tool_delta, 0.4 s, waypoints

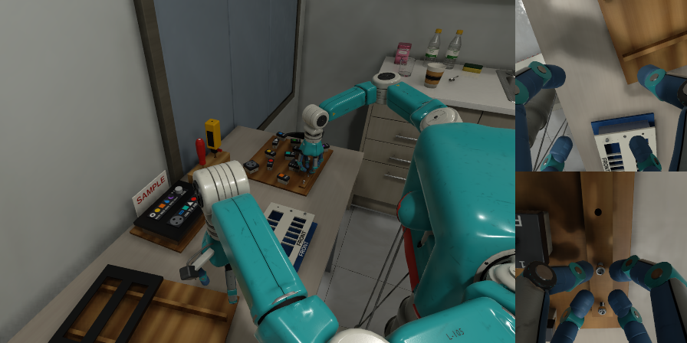R 193 703 987, 0 100 0, 27 0 -96, 22, tips 0 -18 123, 18 0 123, 0 17 123, -18 0 123. L -53 510 370, 1 100 0, -99 1 -16, 76, tips 0 45 123, 44 0 123, 0 -45 123, -44 0 123. Base. Camera 757, 0 59 81, 100 0 0

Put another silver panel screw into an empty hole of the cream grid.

R500499521500500500498t500501500i498500500m500499500r501500500 L500500500500500500501t500499500i500500500m500500500r500500500 B500500500
